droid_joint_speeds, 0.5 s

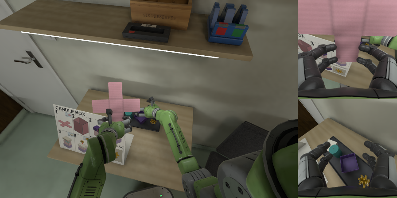R joints -2 -7 14 80 49 -45 69, 608 -80 138, 74 41 -54, 37 -91 -18, 85, tips 18 -50 147, 18 50 147, -18 50 147, -18 -50 147. L joints -32 -53 58 112 138 87 -95, 434 60 316, 71 -12 -69, -17 -99 0, 49, tips 18 33 134, 18 -33 134, -18 -33 134, -18 32 134. Torso joints 846. Base. Camera 104 -15 904, 58 -13 -80, -21 -98 0

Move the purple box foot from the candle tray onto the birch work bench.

[-0.04, 0.02, 0.01, -0.03, -0.14, -0.16, -0.15, 0.32, 0.000, 0.000, 0.000, 0.000, 0.000, 0.000, 0.000, 0.000, 0.000, 0.000, 0.000, 0.000, 0.00, 0.00, 0.00, 0.00, 0.00, 0.00, 0.00, 0.73, 0.000, 0.000, 0.000, 0.000, 0.000, 0.000, 0.000, 0.000, 0.000, 0.000, 0.000, 0.000, 0.000, 0.000, 0.000, 0.000]
